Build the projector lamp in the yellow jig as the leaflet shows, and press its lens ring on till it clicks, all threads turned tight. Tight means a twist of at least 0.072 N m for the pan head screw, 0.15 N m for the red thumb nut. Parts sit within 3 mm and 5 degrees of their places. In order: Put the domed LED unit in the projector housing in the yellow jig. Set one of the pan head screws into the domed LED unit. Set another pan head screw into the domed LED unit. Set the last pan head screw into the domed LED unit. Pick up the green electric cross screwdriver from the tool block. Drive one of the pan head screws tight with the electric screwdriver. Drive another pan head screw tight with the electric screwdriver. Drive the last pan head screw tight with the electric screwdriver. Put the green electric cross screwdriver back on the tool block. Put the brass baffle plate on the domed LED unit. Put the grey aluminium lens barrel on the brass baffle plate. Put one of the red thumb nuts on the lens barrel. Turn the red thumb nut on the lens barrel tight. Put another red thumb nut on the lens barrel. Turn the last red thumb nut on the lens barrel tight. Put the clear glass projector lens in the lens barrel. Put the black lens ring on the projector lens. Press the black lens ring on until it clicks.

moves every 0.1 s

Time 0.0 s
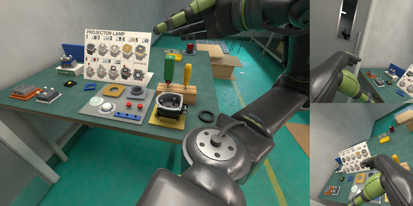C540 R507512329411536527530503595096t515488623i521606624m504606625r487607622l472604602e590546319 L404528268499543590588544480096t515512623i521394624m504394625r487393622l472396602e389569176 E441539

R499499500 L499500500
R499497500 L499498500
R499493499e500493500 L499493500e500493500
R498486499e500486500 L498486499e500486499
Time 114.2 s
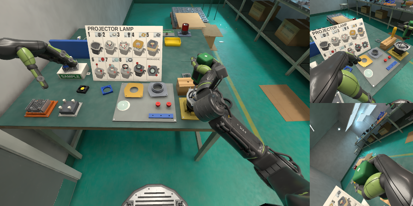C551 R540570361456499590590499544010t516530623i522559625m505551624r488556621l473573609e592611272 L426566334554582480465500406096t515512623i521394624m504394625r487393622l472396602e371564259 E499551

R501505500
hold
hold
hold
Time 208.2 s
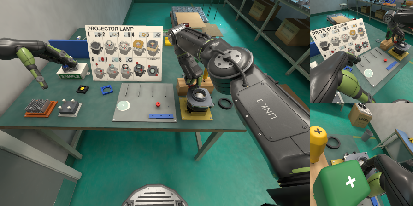C551 R543607366499600501563501423018t515531624i524565625m507564625r490542556l478541551e546550314 L426566333554582480465500406096t515512623i521394624m504394625r487393622l472396602e371564258 E499551

hold
hold
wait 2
R502498498
hold
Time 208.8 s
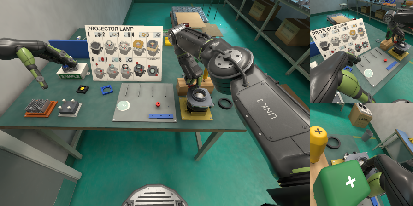C551 R543607367499600501564501423018t515531624i524565625m507564625r490542556l478541551e546550314 L426566333554582480465500406096t515512623i521394624m504394625r487393622l472396602e371564258 E499551

hold
Rt502506498i499495498m500497499l500501500
R502498498500498500500t501502500i500498500m500499500l500501500
R502497498500492500500t500499500i500501500m500501500l500499500
R501495498500484500500t500497500i500504500m500503500l500499500
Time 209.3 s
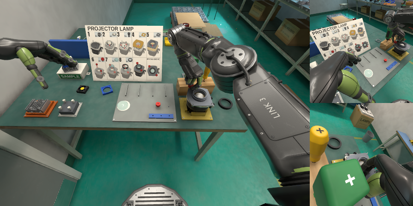C551 R543607366499600501567501426020t515530624i524565626m507565625r490542556l478542551e548548314 L426566333554582480465500406096t515512623i521394624m504394625r487393622l472396602e371564258 E499551

R501495498500473500500t500497500i500504500m500504500
R502497498500464500500t500497500e523472497
R502498497500457500500t500497500r500499502l501500501
R501499497500453500500r500499504l501499503
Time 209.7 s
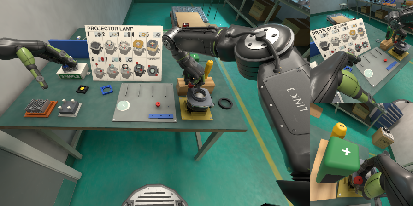C551 R543605366500600501595500468027t515527624i524569626m507569625r490542556l478541551e558537313 L426566333554582480465500406096t515512623i521394624m504394625r487393622l472396602e371564258 E499551

R501499498500451500500t500498500e533482493
R501500498500451500500r500499506l500499506
R501499498500451501500
R501500498499450500500m500501500r500499505e535486487
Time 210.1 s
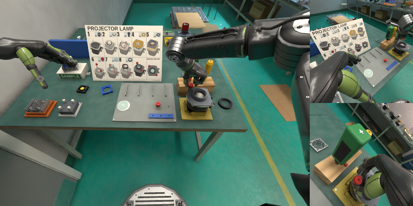C551 R543605366500600501592500540029t515525624i524569626m507569625r491541563l478539557e574529309 L426565333554582480465500406096t515512623i521394624m504394625r487393622l472396602e371564258 E499551

R501501497499450500500r500500502l500500502e539495486
R500501497500452500500r500500502
R501501498500459501500
R501501499500468500500
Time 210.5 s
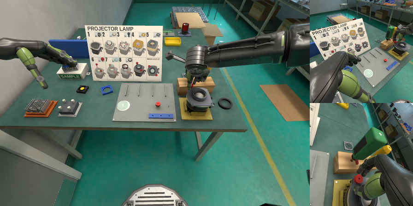C551 R543606366500600501545499589030t515525624i524569626m507570625r491540566l478539559e590528302 L426566333554582480465500406096t515512623i521394624m504394625r487393622l472396602e371564258 E499551

R501501499500482500500
hold
hold
hold
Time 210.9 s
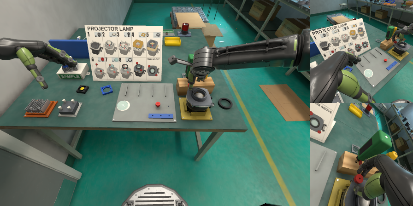C551 R543607366501600501530499595030t515525624i524569626m507570625r491540566l478539559e593529301 L425566333554582480465500406096t515512623i521394624m504394625r487393622l472396602e371564258 E499551

hold
hold
hold
R501500500
hold
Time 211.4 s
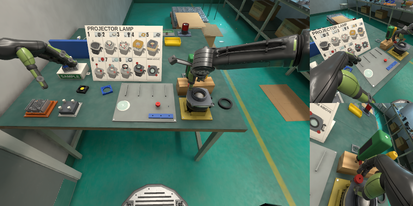C551 R543607366500600501530499595030t515525624i524569626m507570625r491540566l478539559e593529301 L426566333554582480465500406096t515512623i521394624m504394625r487393622l472396602e371564258 E499551

hold
hold
R501499499500501500500t500504500i500494500m500495500
R501499499500502500500
R501499499501506500500t500504500
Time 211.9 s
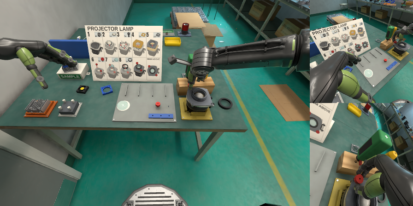C551 R543607366500600501533499594023t515528624i524565626m507566625r491540566l478539559e593529301 L426566333554582480465500406096t515512623i521394624m504394625r487393622l472396602e371564258 E499551

R501499499501510500500t500499500m499500500
R501499499500520500500t501503499i499497499m500499499r500500499l501500500
R501499499500530501500t501507498i499495498m500497498r500500497l501500497
R500499499500540500500t501509498i499494498m500496499e466504516
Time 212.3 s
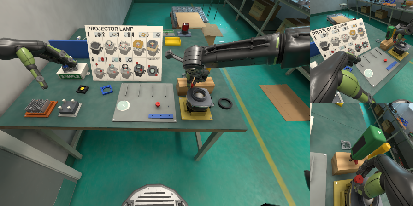C551 R543607366499600501563500577019t515530623i524564625m506564624r491540564l479539558e587530304 L425566333554582480465500406096t515512623i521394624m504394625r487393622l472396602e371564258 E499551

R501499500500548500500t501504499i499496499m500498500r500500497
R500499500500552500500t501505499r499500497l500500498
R501498499500553500500l501501498e460516514
R501499499500552500500t502505499r500500497l501501498
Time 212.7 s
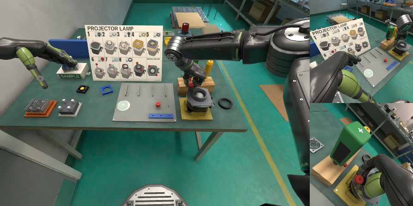C551 R543607366499600501599501511019t514530624i524563625m506564625r490540561l479540555e571534311 L426565333554582480465500406096t515512623i521394624m504394625r487393622l472396602e371564258 E499551

R500499500500552500500r500501497l500501498
R501499499500550500500t502506499i499496499m500498499l500500498
R501498499500547500500r500501497l500500498
R501498499500538500500t502504499l500501498
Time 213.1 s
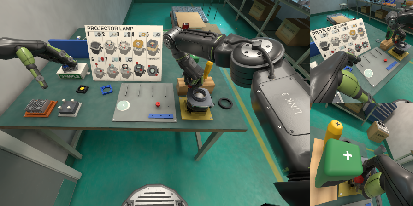C551 R543607366499600500582501443019t514531624i524564625m506565625r490541558l479540552e557545314 L426565333554582480465500406096t515512623i521394624m504394625r487393622l472396602e371564258 E499551

R501499499500526499500r500501498e472515499
R502500498500519499500r499501499
R501499499501515500500t503504499r499502499
R501498499501508500500
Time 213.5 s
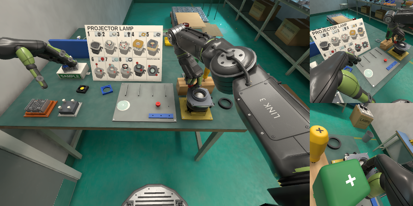C551 R543607366499600501564501423019t514530623i524563625m507565625r490543556l478541551e547550314 L426565333554582480465500406096t515512623i521394624m504394625r487393622l472396602e371564258 E499551

hold
Rt503506499m499496499
Rt503507498i499495498
Rt502504499i499497499m500497499
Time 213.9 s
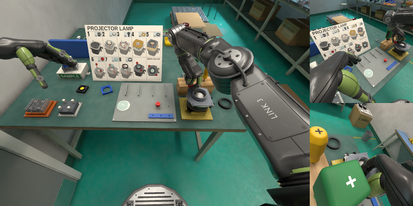C551 R543607366499600501564501423018t515531623i524563625m506565625r490543556l478541551e546550314 L426565333554582480465500406096t515512623i521394624m504394625r487393622l472396602e371564258 E499551

Rt500501500i500499500m501500500
R501498498500497500500t500498500i500502500m501502500
R501497498500490500500t500496500i500503500m500504500
R501496498500481500500i500503500e516479499
